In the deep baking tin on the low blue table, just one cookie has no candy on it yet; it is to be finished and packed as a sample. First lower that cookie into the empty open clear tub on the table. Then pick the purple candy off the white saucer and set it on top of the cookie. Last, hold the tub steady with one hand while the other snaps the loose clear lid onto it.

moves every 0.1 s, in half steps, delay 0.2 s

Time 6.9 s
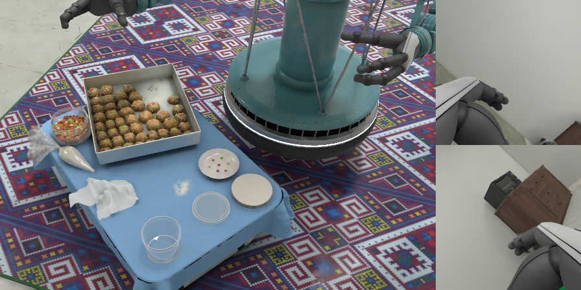C546 R441620452499495400400496501096t515488623i521606624m504606625e493584549 L566617421400498497497501600096t515512623i521394624m504394625e654587494

hold
E510500
E535500
E568500
E598500
R500500500 E614500
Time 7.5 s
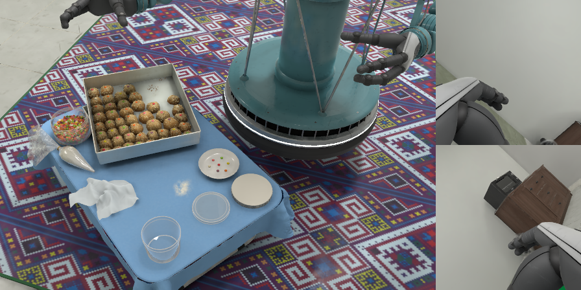C546 R441620452499495400400496501096t515488623i521606624m504606625e493584549 L566617421400498497497501600096t515512623i521394624m504394625e654587494

E612500
E591500
E557500
hold
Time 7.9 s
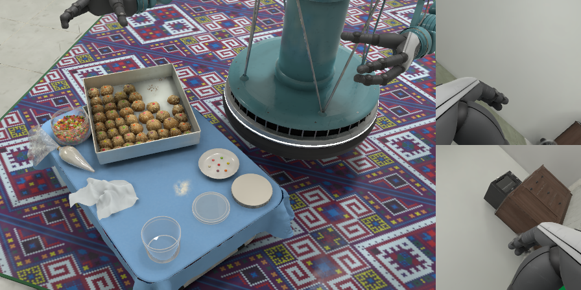C546 R441620452499495400400496501096t515488623i521606624m504606625e493584549 L566617421400498497497501600096t515512623i521394624m504394625e654587494

hold
hold
hold
hold
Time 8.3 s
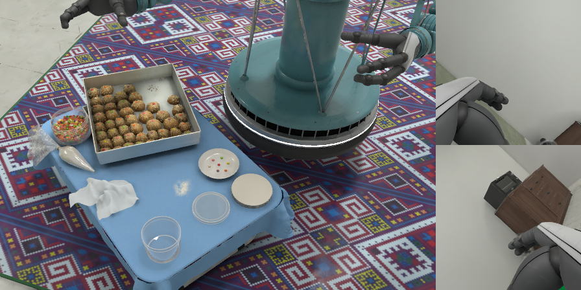C546 R441620452499495400400496501096t515488623i521606624m504606625e493584549 L566617421400498497497501600096t515512623i521394624m504394625e654587494

hold
R500502500 L500502500
R500512500e497506500 L500512500e516506481
R500528500502500499500e495518496 L500526500e530516463
R500538500e494524495 L500538500502500499500e534524455
R500532500500500500500e492524496 L500534500e528524457
R500518500498500501500 L500518500498500501500e522516462
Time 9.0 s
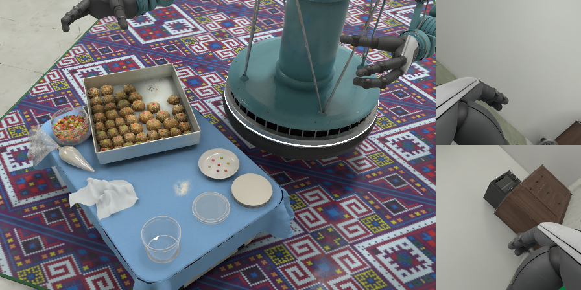C546 R441625452499496400400497501096t515488623i521606624m504606625e492587548 L566622421400499497497501600096t515512623i521394624m504394625e659590488

Le516504474
hold
hold
hold
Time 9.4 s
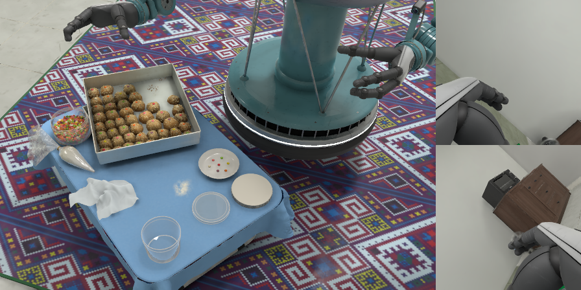C546 R441628452499495400400496501096t515488623i521606624m504606625e491589547 L566625421400498497497501600096t515512623i521394624m504394625e662592482

hold
R500500500m500499500
Ri498500500m500485500
Ri496500500m500453485
Ri495500500m501444465
Ri496500500m502456453
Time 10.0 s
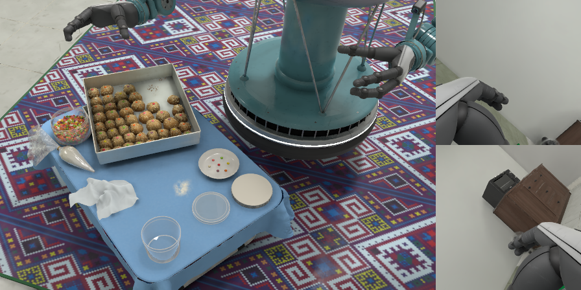C546 R441628452499495400400496501096t515488623i520606624m504598625e491589547 L566625421400498497497501600096t515512623i521394624m504394625e662592482

Rm502480462
hold
hold
hold
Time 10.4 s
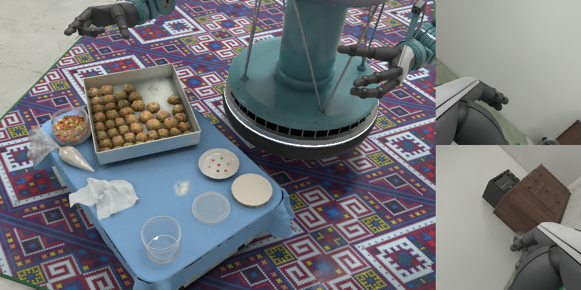C546 R441628452499495400400496501072t515488623i516605624m506544578e491589547 L566625421400498497497501600096t515512623i521394624m504394625e662592482

R501502502t500505501i500490501
R502506503t500511501i500484501
R502504503t500512501i500484501
R501502502t500513500i500487500
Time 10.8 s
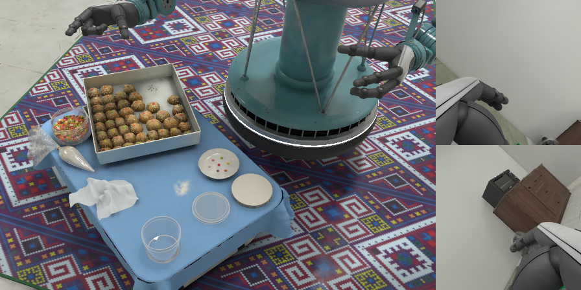C546 R441628453499495400400496501062t515493624i516596625m506543575e491589547 L566625421400498497497501600096t515512623i521394624m504394625e662592482

Rt500512500i500487500
Rt500513500i500488500
Rt500513500i500495500
Rt500505500
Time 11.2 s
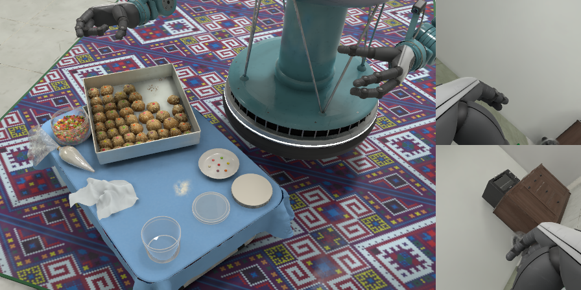C546 R441629453499495400400496501039t515508624i516579625m506543575e491589547 L566625421400498497497501600096t515512623i521394624m504394625e662592482

R500504500503500500500t500507500i500491499m500500499
R498510501510502503500t500499500i500499500m500500499
R496518501518502507500t500503500i500499500m500501500e503500500
R497528502524502509500t500509499i500493499m500500499e498498501
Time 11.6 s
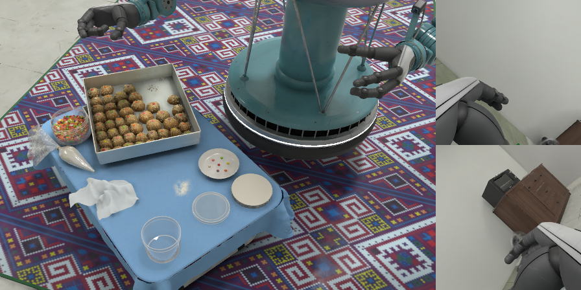C546 R441630453499498400400495501027t515516624i516573625m506543574e491589547 L566625421400498497497501600096t515512623i521394624m504394625e662592482

R497538502531502512500t501522496i502479496m500500497e498498501
R496544505538500514500t500501500i500501500m500500501e504498502
R497550510543498515500i499508501e505498504
R499556513549496516500m500500502e505498504
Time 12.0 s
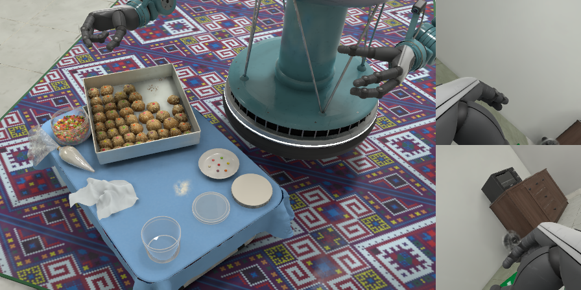C546 R440638454497520402401486500008t516529623i517562623m506544572e491588548 L566625421400498497497501600096t515512623i521394624m504394625e662592482

R505562516554492520500e507498502
R508566521557486520500e505496504
R513568528559480519500e508496504
R516568533561474520500e508496504
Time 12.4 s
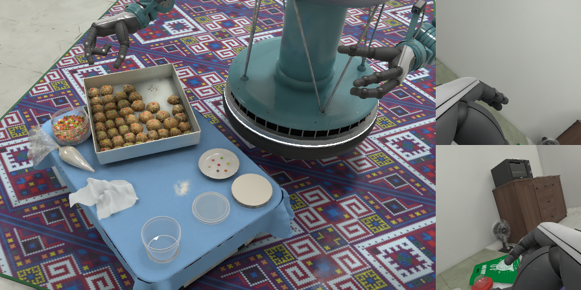C546 R441652458498554416404475487025t515519624i515575625m506544574e492588548 L566625421400498497497501600096t515512623i521394624m504394625e662592482

R523566538561468520500e511496505
R530562540560462518500e511496505
R533556542556456516500
R539550543551450515500
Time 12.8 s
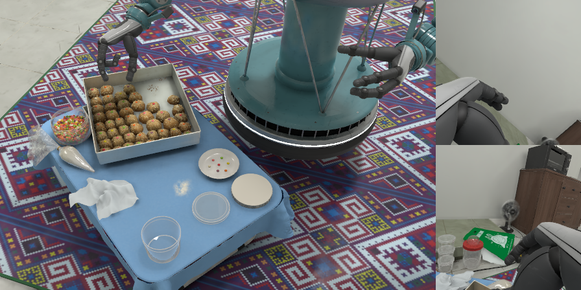C546 R446667466503585447414475455026t515518624i515575625m506544574e494587549 L566625421400498497497501600096t515512623i521394624m504394625e662592482

R540544545545446514500e505496504
R542536544539442513500e505496504
R545528541533440511500e510496503
R544520540527440510500e510496503
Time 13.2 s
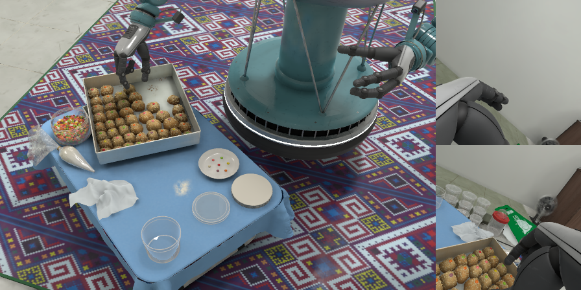C546 R455677477507598480441489420026t515518624i515575625m506544574e496586550 L566625421400498497497501600096t515512623i521394624m504394625e662592482

R542514537520440507500e510496503
R540510530515442507500e507498502
R534506527509446506500e504498502
R532502524504450505500e502496503
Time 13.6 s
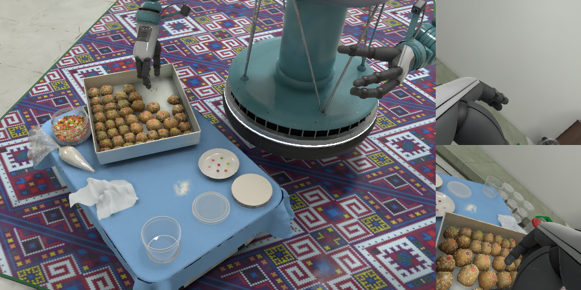C546 R464681485505600499480500402026t515518624i515575625m506544574e498586550 L566625421400498497497501600096t515512623i521394624m504394625e662592482

R530498520501454504500e502496503
R525496517501460504500e506498501
R520496510498468504500e507500500
R516496508497474502500e503500500
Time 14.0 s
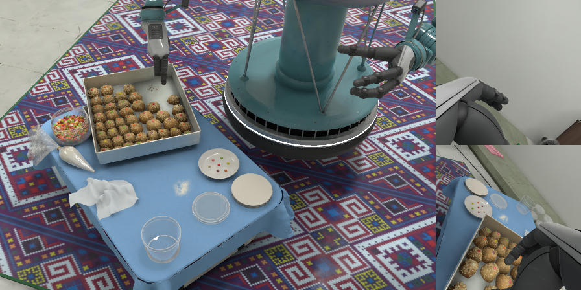C546 R470680490501600502514502401026t515518624i515575625m506544574e499585551 L566625421400498497497501600096t515512623i521394624m504394625e662592482

R512498506498480501500e500500500
R506498505498488501500
hold
hold
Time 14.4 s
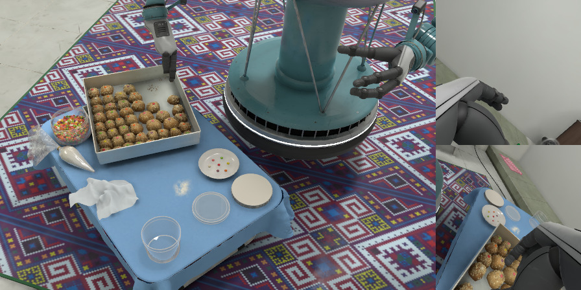C546 R472680491500600500529500404026t515518624i515575625m506544574e499585551 L566625421400498497497501600096t515512623i521394624m504394625e662592482

R500502500
R501510502
R502522506e483504497
R503540510e477510492
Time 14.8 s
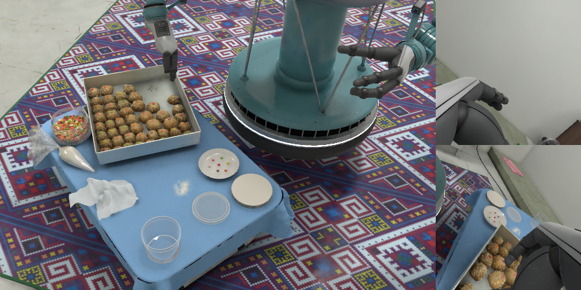C546 R472681491500600500529500404026t515518624i515575625m506544574e499585551 L566625421400498497497501600096t515512623i521394624m504394625e662592482

R502552516
R502544513
R503530510500500497500e489514488
R502516506e488504497
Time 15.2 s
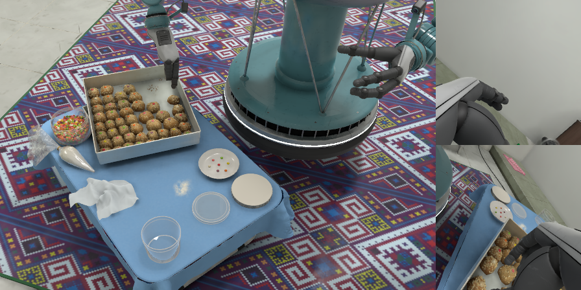C546 R473690494500600500529500404026t515518624i515575625m506544574e497588548 L566625421400498497497501600096t515512623i521394624m504394625e662592482

hold
hold
hold
R499512498501500502500
R498524497
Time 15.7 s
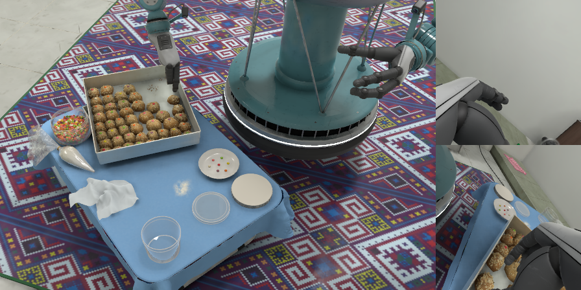C546 R473692495501600500529500404026t515518624i515575625m506544574e495589548 L566625421400498497497501600096t515512623i521394624m504394625e662592482

R500534497
R499534498500498503500
R498530501
R498526504500500500500
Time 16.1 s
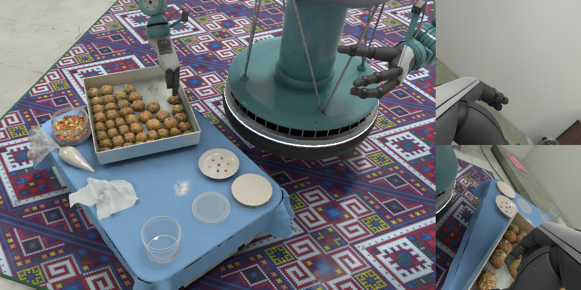C546 R473697494500600500529500404026t515518624i515575625m506544574e495593544 L566625421400498497497501600096t515512623i521394624m504394625e662592482

R498522504
R498518504e490508490
R498510501e489502495
R500504503
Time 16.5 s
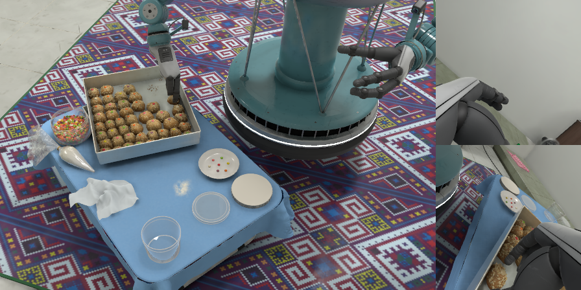C546 R473702495500600500529500404026t515518624i515575625m506544574e494596540 L566625421400498497497501600096t515512623i521394624m504394625e662592482

hold
hold
hold
R500502500
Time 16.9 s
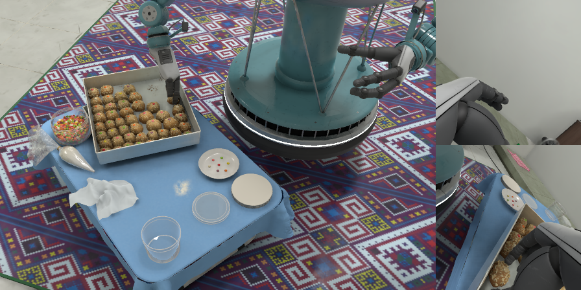C546 R472703495500600500529500404026t515518624i515575625m506544574e494596540 L566625421400498497497501600096t515512623i521394624m504394625e662592482

R500504500
R500508500
R500508500
R500508497
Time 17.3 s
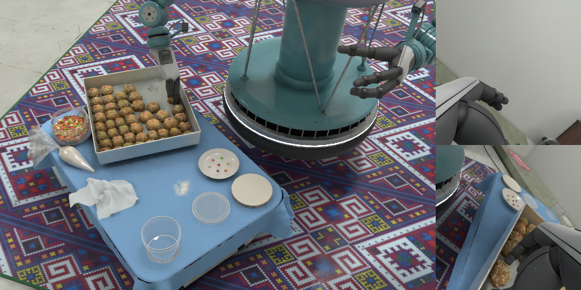C546 R472704495500600500529500404026t515518624i515575625m506544574e494597539 L566625421400498497497501600096t515512623i521394624m504394625e662592482

R500508500
R501508502
R500500500
hold
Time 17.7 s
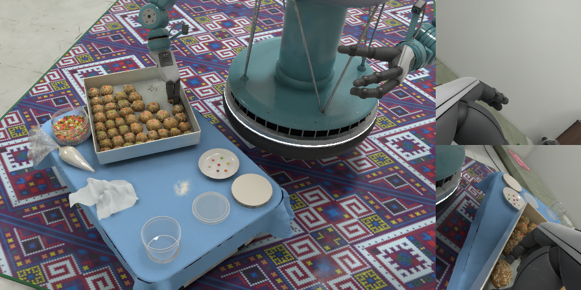C546 R472705495500600500529500404026t515519624i515575625m506544574e493598538 L566625421400498497497501600096t515512623i521394624m504394625e662592482

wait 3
Ri500501501
Rt500504500i500497500
R500500503t500505500i500496500
Rt500505500i500494500
Rt500504500
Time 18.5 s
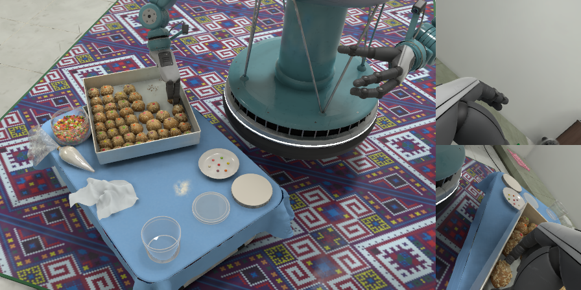C546 R472705495500600500529500404022t515521624i515573625m506543574e494597539 L566625421400498497497501600096t515512623i521394624m504394625e662592482

R500500500t500504500i500495500
Ri500494500
Rt500504500i500494500
R500500500t500501500i500498500
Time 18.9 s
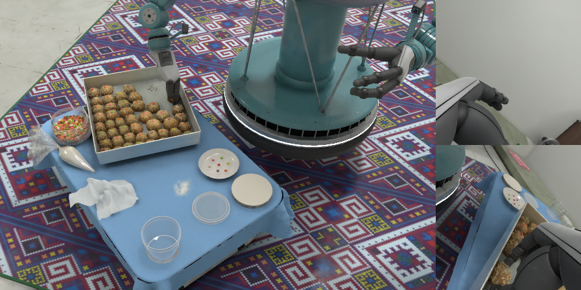C546 R472705495500600500529500404016t515525624i515569626m506543574e494597539 L566625421400498497497501600096t515512623i521394624m504394625e662592482

Rt500504499i501495499m500500499
Rt500505499i501495498m500500497
Rt500507498i501493498
Rt500507499m500500497
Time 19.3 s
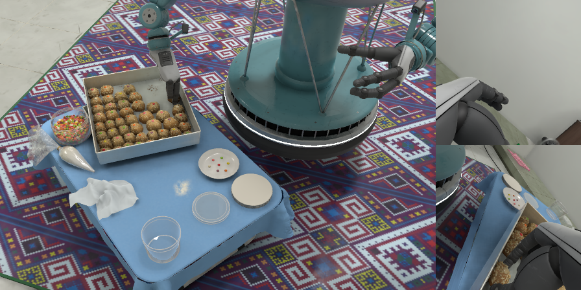C546 R472705495500600500529500404014t515526624i515567626m506544573e494597539 L566625421400498497497501600096t515512623i521394624m504394625e662592482

Ri500495499m500500497
Rt501505499i500496499m500500497
R500498500m500500497
R500494500
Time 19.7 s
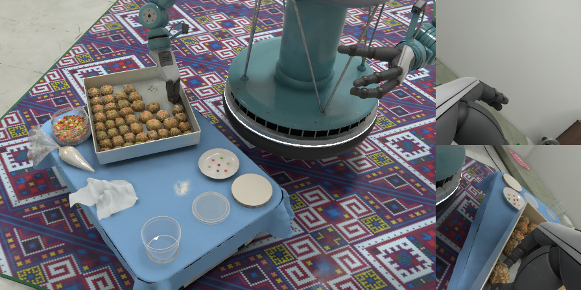C546 R472705495500600500529500404013t515527624i515566625m506544569e494597539 L566625421400498497497501600096t515512623i521394624m504394625e662592482

R500488500
R500482500
R500476500t500502500i500498500
R500460500i500499500m500500501
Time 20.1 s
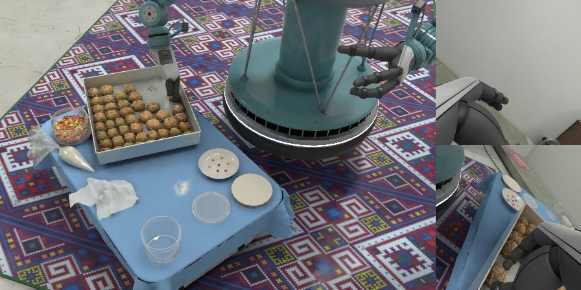C546 R472702495500600500529500404008t516530623i516563624m506544567e494596541 L566625421400498497497501600096t515512623i521394624m504394625e662592482

R501442494499502498500t499497501i499503501m500500504
R501434487497502500500t499502501i500498501m500500507
R499456488497502500500t499503501
Rt500505500i501495500
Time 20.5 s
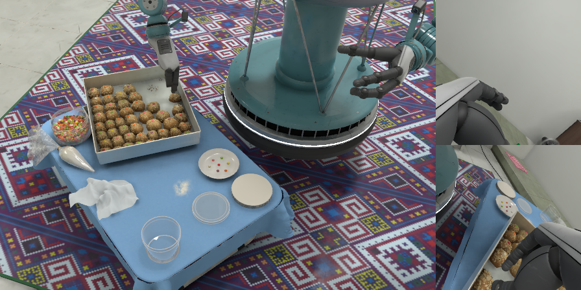C546 R472692494500600500529500404009t515529624i515564625m507543571e494588548 L566625421400498497497501600096t515512623i521394624m504394625e662592482

Rt500505500i500494500
Rt500505500i500495500
R500500500t500505500i500495500
Rt500505500i501494500
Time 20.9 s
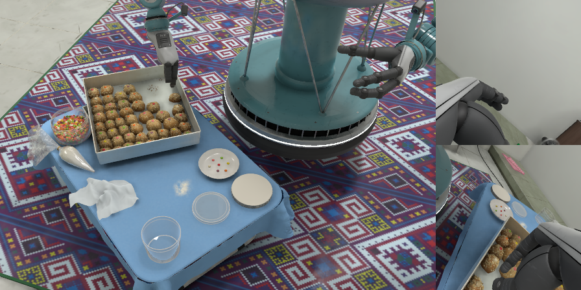C546 R472690493500600499528499404000t515535625i516558626m507543574e494587549 L566625421400498497497501600096t515512623i521394624m504394625e662592482

R501504502500502500500t500495500i499506500
R502512503500506497500t500488500i499512499
R504518505499510496500t500482500i499519499
R503524508501512494500t500484500i499517500
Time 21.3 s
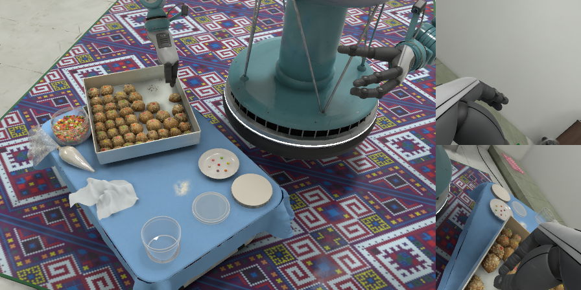C546 R473691494501600499526499403002t515534625i516559626m506543574e494588548 L566625421400498497497501600096t515512623i521394624m504394625e662592482

R503528508501512494500i500511500
R502528506500510497500e501518484
R502528503500508497500e495514486
R502528503e491514484
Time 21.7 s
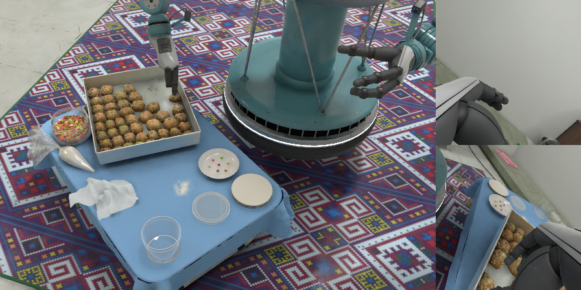C546 R473696495504600499518498402026t515519625i515576625m507544574e496591545 L566625421400498497497501600096t515512623i521394624m504394625e662592482

R501526502500502500500e494514485
R501522502500502500500
R500518500
R500516500
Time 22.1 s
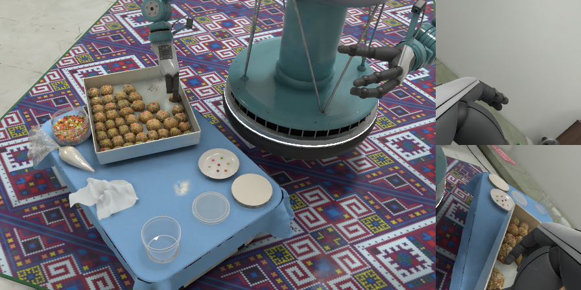C546 R474702496505600499515498401027t515518625i515576625m506544574e494595542 L566625421400498497497501600096t515512623i521394624m504394625e662592482

R500512500
R500506500
hold
hold
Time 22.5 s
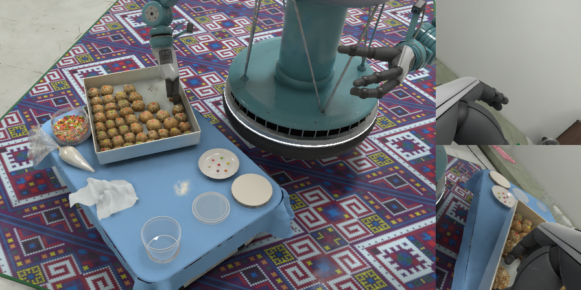C546 R474704496505600499515498401027t515518625i515576625m506544574e495596540 L566625421400498497497501600096t515512623i521394624m504394625e662592482

R500502500
R500504500
R500508500
R500508500
R500508500
R500500500
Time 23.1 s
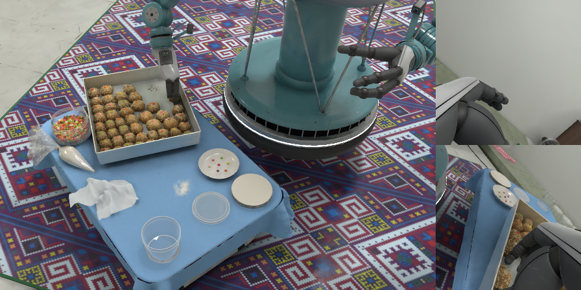C546 R474705496505600499515498401027t515518625i515576625m506544574e494597539 L566625421400498497497501600096t515512623i521394624m504394625e662592482

hold
hold
hold
hold
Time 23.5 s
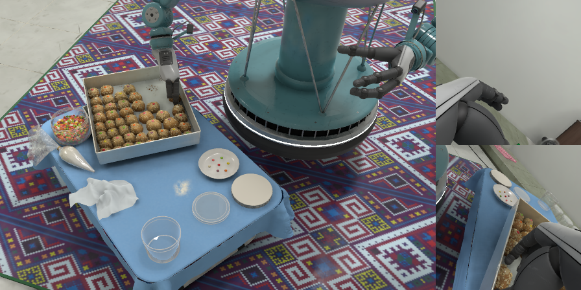C546 R474705496505600499515499401027t515518625i515576625m506544574e494597539 L566625421400498497497501600096t515512623i521394624m504394625e662592482

hold
Rt500503500i500499500
R500500500500498500500t500507500i500495500
hold
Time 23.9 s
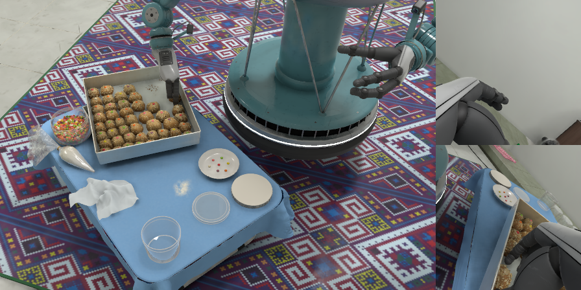C546 R474705496505600499515498401027t515518625i515576625m506544574e495597539 L566625421400498497497501600096t515512623i521394624m504394625e662592482

Rt500506500i500495500
Rt500505500i500495500
Rt500505500i500495500
Rt500505500i500495500
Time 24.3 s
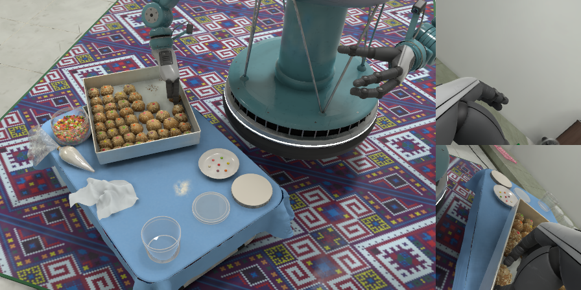C546 R474705496505600499516498401018t515524625i515571625m507543574e494597539 L566625421400498497497501600096t515512623i521394624m504394625e662592482

Rt500503500i499500500
Rt500504499i500496499m500500499
Rt500505498i501495498m500500497
Rt500506498i501493498
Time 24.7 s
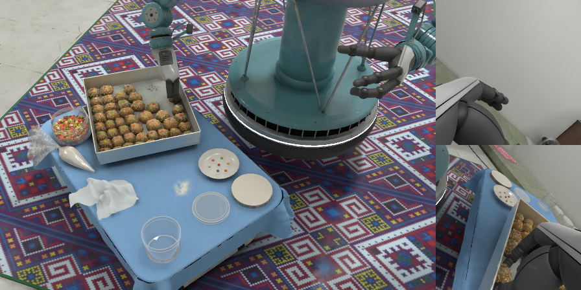C546 R474705496505600499516498401014t516527625i515569626m507543574e494597539 L566625421400498497497501600096t515512623i521394624m504394625e662592482

Ri501494499m500500497
Rt500506499m500500497
Rm500500497
R500498500m500500497
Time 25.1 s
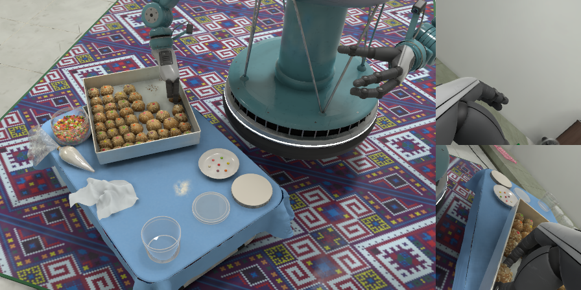C546 R474705496505600499516498401013t515528624i515567625m507544571e494597539 L566625421400498497497501600096t515512623i521394624m504394625e662592482

R500492500
R500486500
R497480500m500500498
R498470501
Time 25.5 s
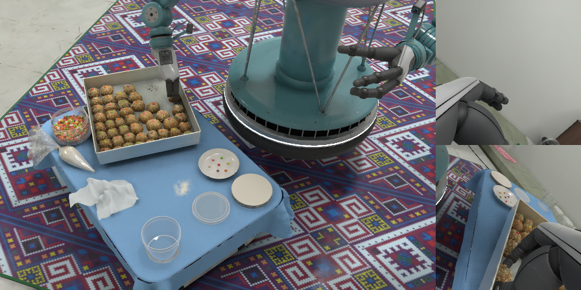C546 R474704495505600499516498401011t515529624i516566625m507544568e494596541 L566625421400498497497501600096t515512623i521394624m504394625e662592482

R497454500t500502500i500498500
R497436492
R498438484497502500500t499501501i499499501m499500508
R502466489t499502501i499499501
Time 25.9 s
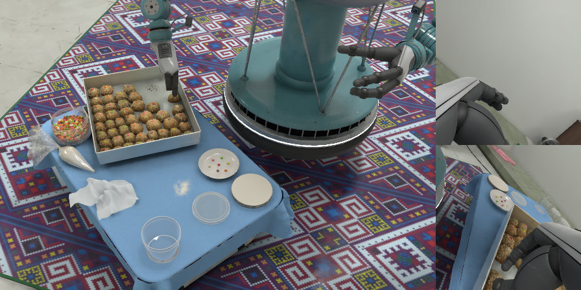C546 R473696495505600499516499401004t516534624i516562624m507544566e493589547 L566625421400498497497501600096t515512623i521394624m504394625e662592482

R500492497t500502501i500498501
Rt500504500i500496500
R500500500t500505500i500495500m500500501
Rt500505500i501494500
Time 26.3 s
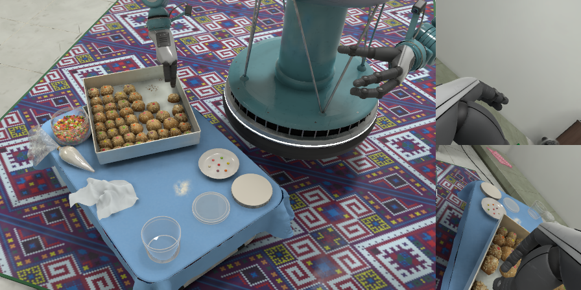C546 R473690494505600498515498401002t515535625i516560626m506543574e493586550 L566625421400498497497501600096t515512623i521394624m504394625e662592482

Rt500505500i501495500
R500504500t500492500i499506500
R500514503502498499500t500485500i499513500
R499522506504494499500t500480500i499519500
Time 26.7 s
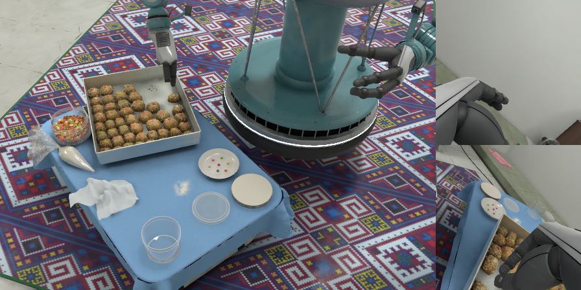C546 R473690494505600498515497401000t515541625i516555626m506543574e493587549 L566625421400498497497501600096t515512623i521394624m504394625e662592482

R499526506504494499500t500484500i499515500
R499528506503494498500
R500528503502496499500
R500530503
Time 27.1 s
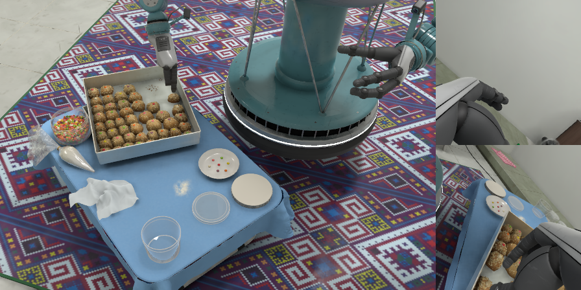C546 R473694495506600501518499402022t515521625i515573626m506543574e492590546 L566625421400498497497501600096t515512623i521394624m504394625e662592482

R500530503503498500500
R498528501
R500526500
R501522502
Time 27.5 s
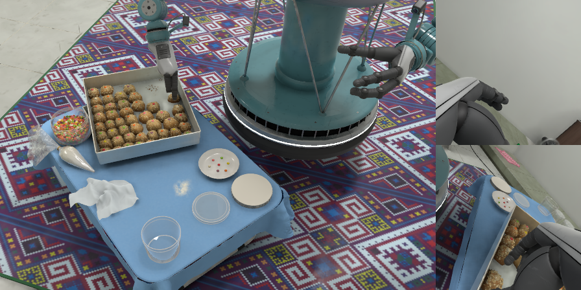C546 R473700495507600502521501402026t515519625i515575626m506543574e491594542 L566625421400498497497501600096t515512623i521394624m504394625e662592482

R500516500
R500510500
hold
hold
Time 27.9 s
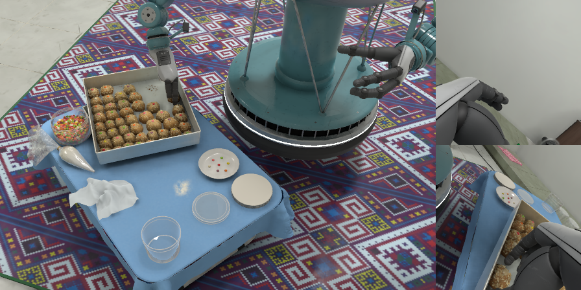C546 R473705495507600502521501402026t515519625i515575626m506543574e491597539 L566625421400498497497501600096t515512623i521394624m504394625e662592482

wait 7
Rt500507500i500494500
hold
Rt500507500i500493500
Rt500506500i500493500
